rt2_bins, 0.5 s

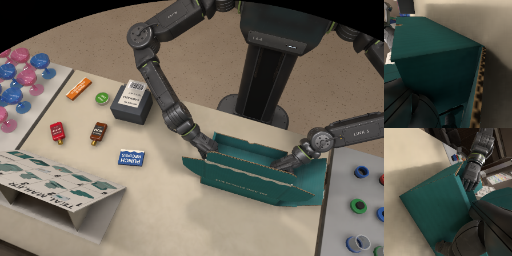R 530 -99 29, 40 18 -90, -9 98 16, 4, tips 15 29 104, 17 45 105, 4 47 104, -11 47 102, -23 48 92. L 538 140 24, 74 14 -65, -11 99 9, 0, tips 13 -27 91, 17 -39 90, 5 -38 53, -9 -37 47, -18 -35 42. Base. Camera 903 -6 942, -45 -18 -87, -34 94 -2

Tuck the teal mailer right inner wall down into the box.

0 128 128 128 137 128 132 255 128 128 128 128 128 128 128 128 128 128 128 128 128 128 128 128 128 128 128 128 128 255 128 128 128 128 128 128 128 128 128 128 128 128 128 128 128 128 128 128
